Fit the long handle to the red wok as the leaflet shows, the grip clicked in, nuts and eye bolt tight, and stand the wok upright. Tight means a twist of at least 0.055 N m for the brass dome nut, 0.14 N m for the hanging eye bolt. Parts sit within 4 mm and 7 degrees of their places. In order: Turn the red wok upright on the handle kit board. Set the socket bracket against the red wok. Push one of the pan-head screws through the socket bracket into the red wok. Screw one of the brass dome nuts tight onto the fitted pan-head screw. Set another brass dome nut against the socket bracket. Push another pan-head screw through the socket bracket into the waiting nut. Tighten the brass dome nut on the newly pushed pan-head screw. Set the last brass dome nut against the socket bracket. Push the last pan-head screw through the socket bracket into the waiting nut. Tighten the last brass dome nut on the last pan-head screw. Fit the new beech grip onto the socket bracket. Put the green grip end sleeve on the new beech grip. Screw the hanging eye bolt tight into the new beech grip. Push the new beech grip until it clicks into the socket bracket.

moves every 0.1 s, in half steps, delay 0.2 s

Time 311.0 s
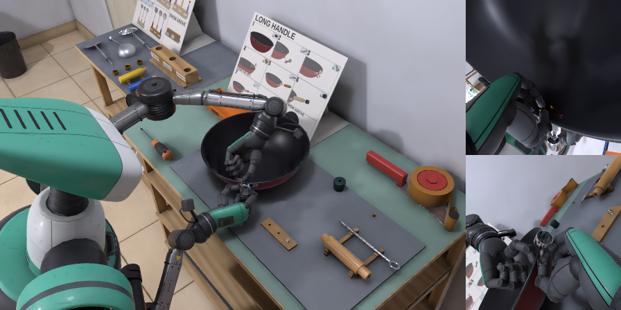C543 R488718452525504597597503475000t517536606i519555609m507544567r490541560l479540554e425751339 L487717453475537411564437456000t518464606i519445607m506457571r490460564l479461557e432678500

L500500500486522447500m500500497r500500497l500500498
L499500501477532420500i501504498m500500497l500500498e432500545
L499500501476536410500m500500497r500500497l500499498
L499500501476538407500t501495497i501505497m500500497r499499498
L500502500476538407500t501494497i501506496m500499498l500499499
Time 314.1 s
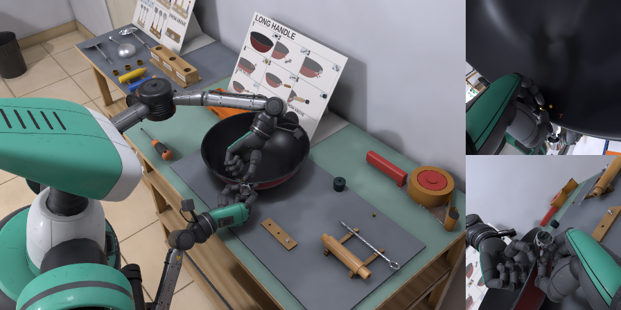C543 R488718452525504597597503475000t517536606i519554609m507544565r490542558l478541553e425751339 L487717452475537411564437456004t517466606i519439608m506456574r490460566l478460559e432679500

Lt500496500i500506499
hold
Lt500498500i500499500
Rt501503498i501497498m500500501 Lt500501499i500501499
Rr500499501l500500501 Lt501498498i501505498m500500498r500500498l500500498
Rm500500502 Lt501496497i501508496m500500497r500500497l500500497
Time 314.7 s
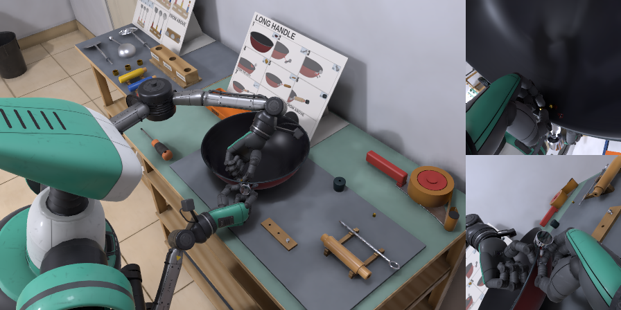C543 R488718452525504597597503475000t517536606i519554609m507544565r490542558l478541553e425751339 L487717453475537411564437456000t517463606i518443608m506456574r490460566l479461560e432679500

Rt500503499r500500502 Lt501494497i501507496m500500497
Lt501492496i502508496m500500497r500500497l501500497
Lt501494497i501506497m500500497r500500497
L500500500497504491500t500497499i500504499m500500497l501499498e496492504
L500500500489516459500m500500497r500500497l500500498
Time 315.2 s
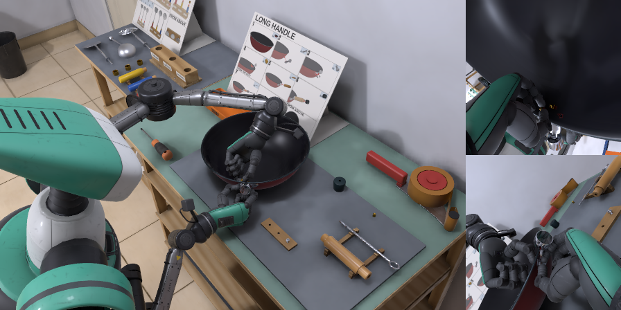C543 R488718452525504597597503475000t518536606i519554609m507544567r490542560l478541554e425751339 L487717453475537411563437456000t518464606i519444607m506456571r491460563l479461556e432679500

L500500500481530427500m500500497l500500498
L499502501477536412500t501496498i501504498m500500497r499500497l500500498
L499502501476538407500t501495497i501505497m500500497r499499498
L499500501476538407500t501494497l500499499
L500500500477534417500t501493496i501506496m500499498r500499499l500499499e421514530
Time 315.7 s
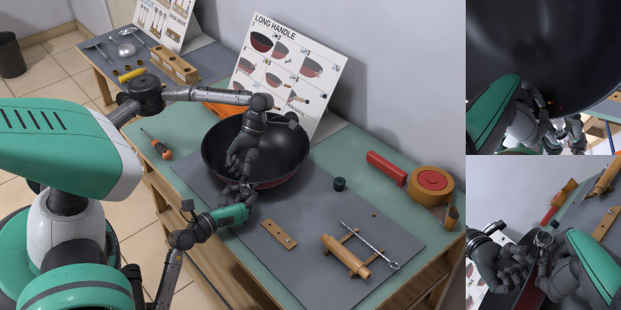C543 R488718452524504597597503475000t517536607i519554608m507544567r490542560l478541554e425751339 L487718453475537411512409459000t518464606i519445608m507456565r490460559l479461553e417680510

L499500501486520450500t501492496i502507496r500499499
Lt501491495i502508495r500499499l500499499
Rl501500500 L500500500500500497500t500492496i501507496r500499499
Rr500500499 L501500499t500496498i500504498r500499499l500499499
Lt500497498i500503498r500498499
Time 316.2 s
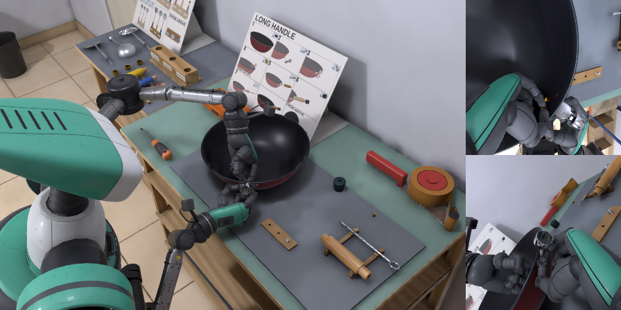C543 R488718452525504597597503475000t517536607i519554608m507544567r490542560l478541554e425751339 L487718453475537411461412474000t518464606i520445608m507455563r490459557l478459551e407682514

Rt501504498
Rm500500499 L500498500t500498499i500502499r499500500
Ri500496498l500500499 L500498503t500499500i499500500r500501500
Rr500500499 L500498503505492520500t500501500i500499500
L499498499514476556500t500502500i500498500
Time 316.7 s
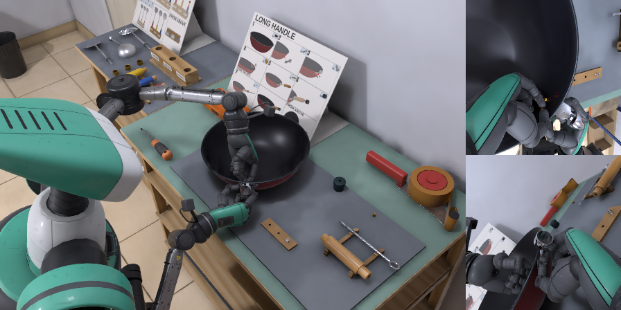C543 R488718452525504597597503475000t517536607i519555608m507544567r490542560l479540554e425751339 L487718453475538411461412474000t518464606i519445608m507455563r490457556l478458551e407682514

L499498496522466581500t500503500i500497500
L499498496526462591500i500497500
L499496496525462594500t500501500i499496500m500500502r500501502l500501501e583482454
L499496499525464594500m500501505r500500503l500502504
L499496499521472571500m500500506r500501503l501503504
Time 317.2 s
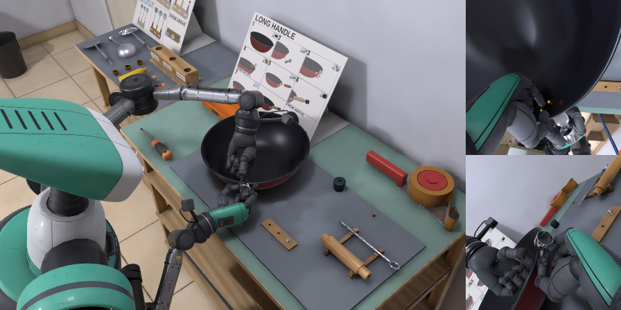C543 R488718452525504597597503475000t517536607i519554609m507544566r490542559l478540553e425751339 L487718453476537410515410459003t517467606i519442608m507455563r490458556l478458551e420680508

L499498499512486536500m500500506r500501506l501501505
Lm500500506
Lm500501504r500500504l501501503
L500500500m500501503r500500502l500500502
Lt500499501i500502500r500500503l500500503
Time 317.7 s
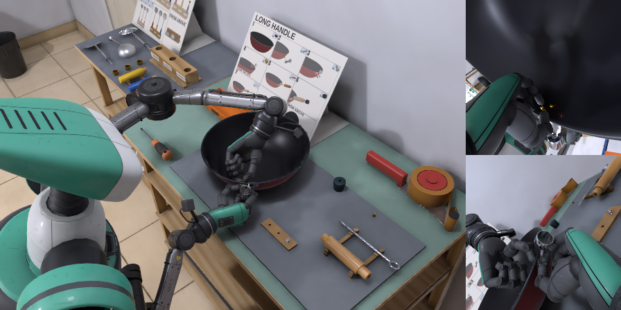C543 R488718452525504597597503475000t517536607i519554609m507544566r490542559l478540553e425751339 L487717453475538411564437456004t517467606i518439608m507456571r490460563l479461556e432678500

Lt500496501i501505500
Li501505500l500500501
L500500497i501505500
Lt500498500i500499500
Ri501497499 Lt500501498i500502498r500500499
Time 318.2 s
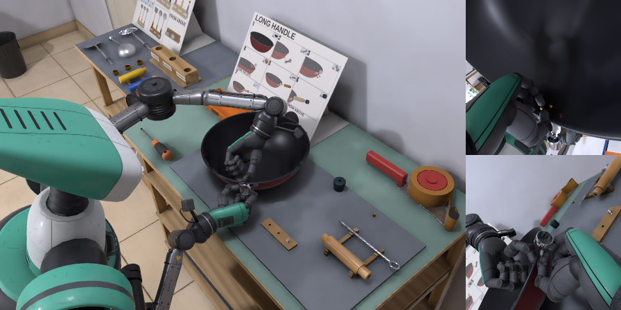C543 R488718452525504597597503475000t517536607i519554609m507544566r490542559l478540553e425751339 L487717453475538411564437456000t517464607i519442608m507457574r490460566l479461560e432678500

Rm499500501r500500501l501500501 Lt501499497i501504497m500500498r500500497l501499498
Lt501498497i501506497m500500497
Lt501496498i501506498m500500497r500500497l501500497
Lt500497499i500504499m500500497r500500497l500500497
L500498500499502499500m500500497
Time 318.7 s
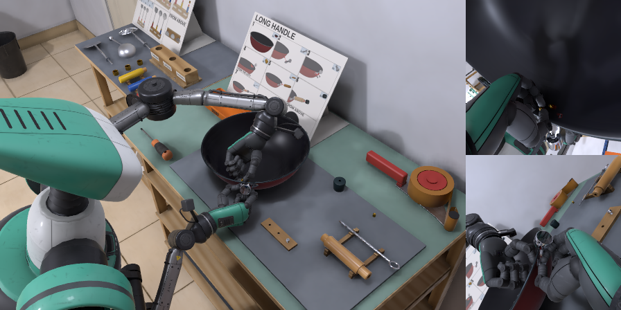C543 R488718452525504597597503475000t517537606i519555609m506544567r490542559l479540554e425751339 L487717452475538411564437456000t518464605i519444607m507457572r490460564l479460558e432678500

L500500500491512470500m500500497r500500497l500500498
L500502500481528433500m500500497r500500497l500499498
L499500501476536413500i501504498m500500497l500499498e426504547
L499500501476538410500t500496498i501505497m500500497r499499498l500499498
L499500501476538407500t500495498i501506497r499499498l500499498
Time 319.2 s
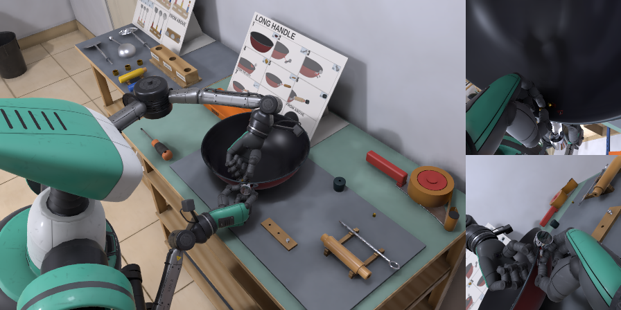C543 R488718452525504597597503475000t517537606i519555609m506544567r490542560l479540554e425751339 L488718452475537410543421456000t518464605i519445608m507457567r491460560l479460554e427679504

L500502500476536410500t500493497i501506496m500499498
L499500501483524439500i502507496r500499498l500499498
Lt501491496i502508495
L500500500497500494500t501493496i501507495m500499499r500499499
L501500499t500494497i500506496r500498499
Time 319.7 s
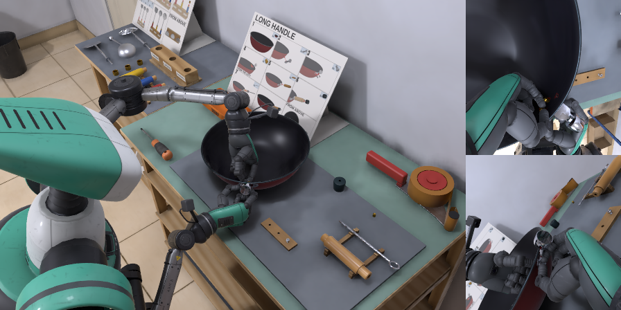C543 R488718452525504597597503475000t517537606i519555609m506544567r490542560l479540554e425750339 L487718453474537411461412474000t518464606i520445608m507456564r490458556l478458551e407683513

L500500500500500500500t500495497i500505497
Lt501497498i501503498r500499500
Lt500499499i500501499r500501500
L500498503500498503500t500501500i500499500
L500498503508488531500r500501500
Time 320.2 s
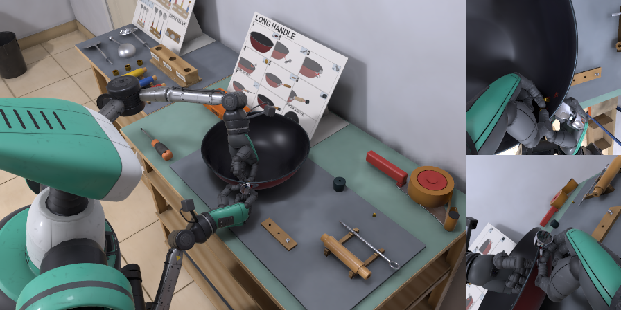C543 R488718452525504597597503475000t517537606i519555609m506544567r490542560l479540554e425750339 L487718453475537411461412474000t517464606i519445608m507455563r490457555l478458551e407683513

L499498499518472566500t500502500i500498500e563478479
L500498494524464587500t500503500i499497500
L499496496527462593500i499496500m500501503r500501502l500501501
L499496496527464593500t500500501i499496500m500501506r500501503l500501503
L500496497524464590500r500501507l501503504
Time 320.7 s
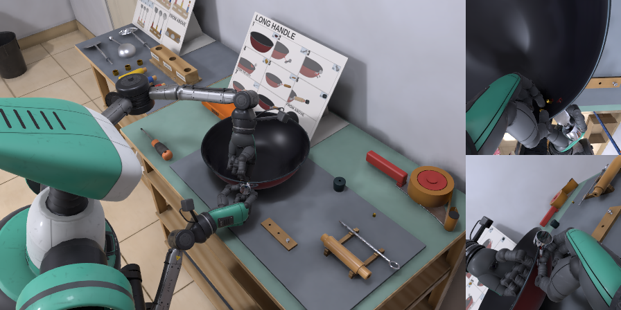C543 R488718452525504597597503475000t517537606i519555609m506544567r490542560l479540554e425751339 L487718453476537410512409460003t517467606i518443607m507455563r490458556l478458551e422679507

L499496499517476561500m499500506r500501506l501502506e551492463
L499498499508490526500m499500506l500501503
Rt501502499i500496497m500500501 Lm500501504r500500502l500500502
Lm500500502r500500502l500500502
Lm500500501
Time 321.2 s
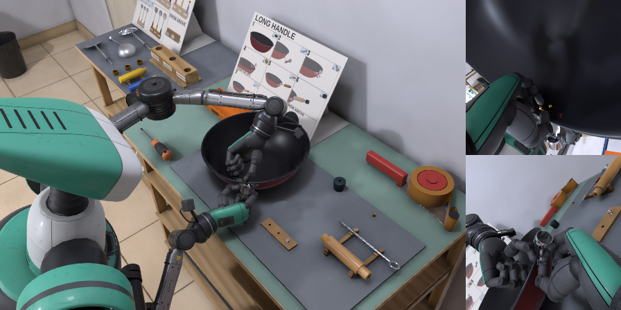C543 R488718452525504597597503475000t517537606i519555609m506544567r490542560l479540554e425750339 L487717452476538411564437456004t517466607i518439608m506456572r490460563l478461557e432678500

Lr500500502
Lt500497500i500504500m500500501l501500501
L497500503t500496500i501505500
L496500504
Lt500498500i501505500
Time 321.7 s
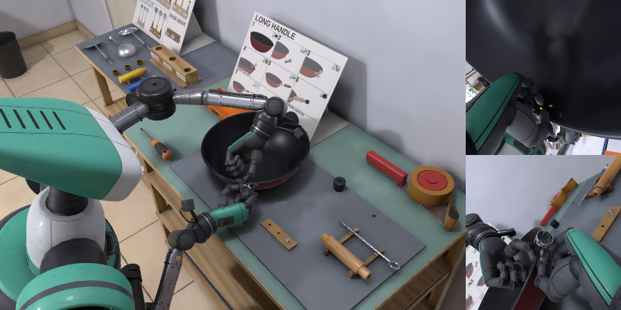C543 R488718452525504597597503475000t518536606i519554608m506544568r490542560l479540554e425750339 L487717452475537411563436456003t517466607i518439608m506457574r490460566l479461559e432678500

Lt500502499i500501499
Lt500499498i500503498m500500499r500500499
Lt501495496i501505496m500500497r500500497l500500498
Lt501493496i501506497
Lm500500497r500500497l501500497
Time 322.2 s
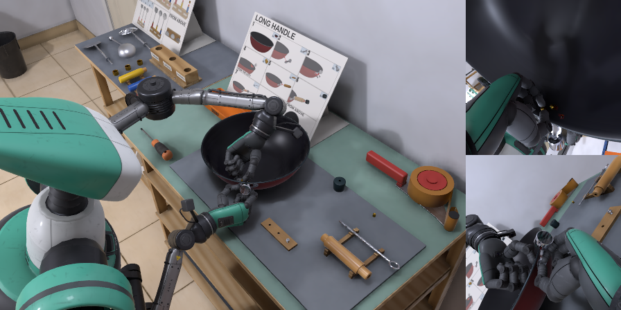C543 R488718452525504597597503475000t518536606i519554608m506544568r490542560l479540554e425750339 L487717453475537411563436456000t517465606i519444607m506457573r490460565l479461559e432678500

Lt501493497i501506498m500500497r500500497
Lm500500497l501499498
Rt500502499i500498499 Lt501492496m500500497r500500497l500500498
R499498499t500501500i500499500 Li501507497m500500497l500500498
R497500494t500499500i500501500 Lm500500497r500500497l500500498
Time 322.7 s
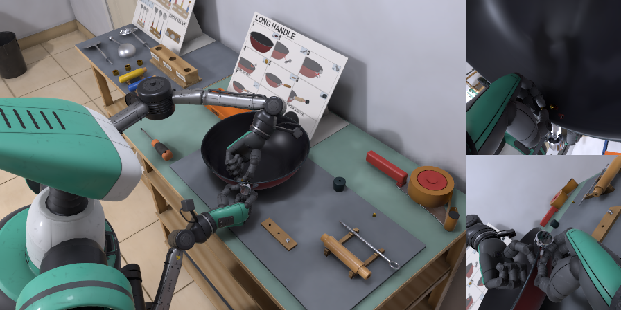C543 R488718452525504597597503475000t518536606i519554608m506544568r490542560l479540554e425750339 L487717453475537411563436456000t518464606i519445608m506457569r491460561l480461555e432678500

R496502487t500498500i500502500
R495504486503500506500t500497500i500503499 L500498500t501492496i501507496m500499497r499499498l500499498
R498504489507496519500t500497500i500502499 L501496501
R497506491512492530500t500499500i499502500e506502492
R499504496514492536500i499503500m500500502r500499503l500500502e509502497 Lt501491496i502508495m500499499r500499499l500499499
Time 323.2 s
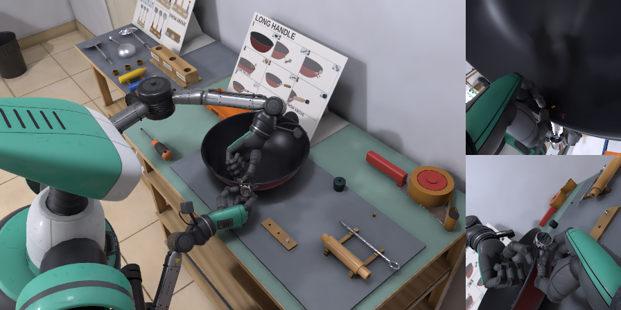C543 R487719450524503597597505475001t518535606i519556609m506544568r490542560l479540554e424750337 L487717453475537411563436456000t518464606i519445608m506456565r490460558l479460553e432678500

R500504500513492537500t500501500r500498503l500500503
R500500500514492536500m500501503r500498503
R499502499514492536500m500500502r500499503 Lr500498499l500499500
R499502499513492537500m500500502l500500502
R500500503512492533500m500500502e510498505
